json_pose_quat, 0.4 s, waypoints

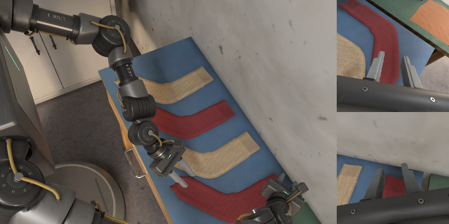R 755 -406 912, 73 39 -56, 47 -88 0, 33. L 466 -266 913, 41 -69 -59, -86 -51 0, 33. Base. Camera 242 -523 1926, 23 43 -87, 91 -42 4
{"right": {"position": [0.755, -0.406, 0.912], "rotation": [0.116, -0.856, -0.214, -0.456], "gripper": 0.033}, "left": {"position": [0.466, -0.266, 0.913], "rotation": [0.225, 0.775, -0.442, 0.391], "gripper": 0.033}, "base": [0.000, 0.000, 0.000]}

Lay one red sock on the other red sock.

{"right": {"position": [0.754, -0.404, 0.836]}, "left": {"position": [0.465, -0.263, 0.837], "rotation": [0.223, 0.773, -0.443, 0.395]}}
